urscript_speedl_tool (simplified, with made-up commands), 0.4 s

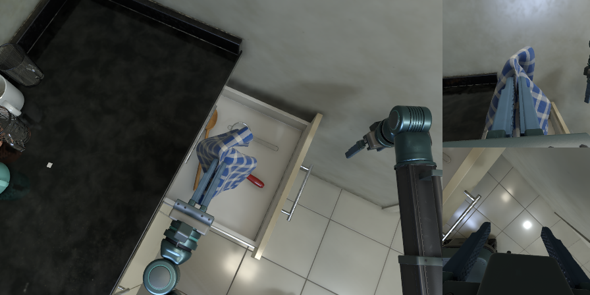R 403 921 265, 0 100 0, 97 0 22, 80. L -7 687 165, 44 2 90, 90 0 -44, 6. Camera 1678, 0 96 29, 100 0 0

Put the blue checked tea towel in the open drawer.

right: speedl(in_tool([0.000, 0.000, 0.000, 0.00, 0.00, 0.00]), a=5)
right: rq_move(0)
left: speedl(in_tool([0.012, 0.052, 0.050, 0.01, 0.02, 0.00]), a=5)
left: rq_move(234)
